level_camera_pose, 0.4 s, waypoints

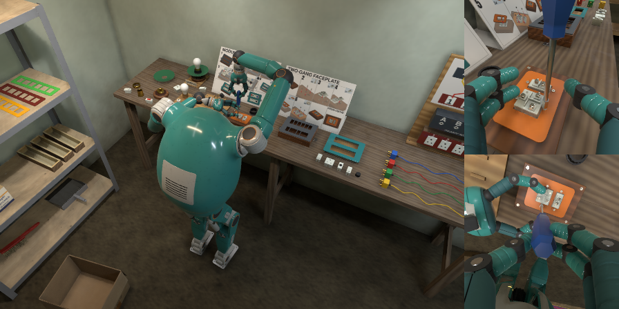R 32 1126 1508, -1 100 2, 99 1 -10, 12, tips 0 -15 145, 12 17 146, -12 12 146. L 24 1257 1521, 94 33 -11, -12 1 -99, 50, tips 0 34 145, 12 -33 147, -12 -33 147. Base. Camera 2171, 0 73 68, 100 0 0
R508781627499600502599501490012t500500500i500500500m500500500 L506814630594533489488501401050t500500500i500500500m500500500 B500500500

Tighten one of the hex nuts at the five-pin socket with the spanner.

R509781627498600502572500570000t500517492i500483493m500489495 Lt500501500 B500499500
